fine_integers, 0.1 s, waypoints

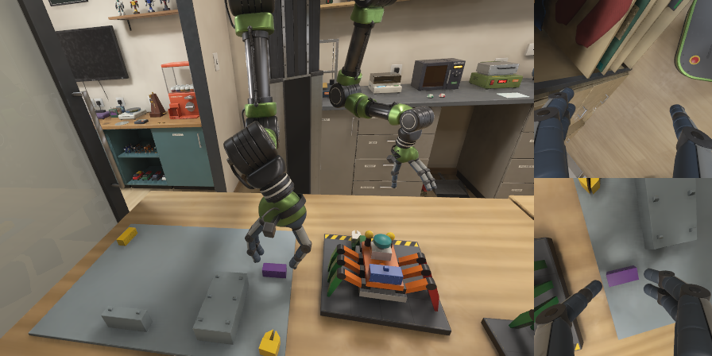R 480 -396 905, 0 -19 -98, -66 -74 14, 57, tips 0 -38 146, 12 37 147, -12 36 146. L 330 221 798, 42 0 -91, -91 0 -42, 126, tips 0 75 145, 12 -74 147, -12 -74 147. Base. Camera 841 -559 1312, -80 35 -48, 44 89 -8
48033,-39644,90486,27680,-10484,1020,5721,0,-3798,14570,1151,3681,14654,-1152,3585,14609,33029,22076,79830,-19848,19807,-4345,12610,0,7517,14543,1151,-7408,14653,-1152,-7408,14653,0,0,0

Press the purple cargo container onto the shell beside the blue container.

47979,-39916,89819,28241,-9102,1932,5728,0,-3842,14537,1151,3644,14650,-1151,3547,14625,33031,22105,79821,-19851,19808,-4354,12610,0,7519,14542,1152,-7410,14652,-1152,-7410,14652,-5,-3,-6
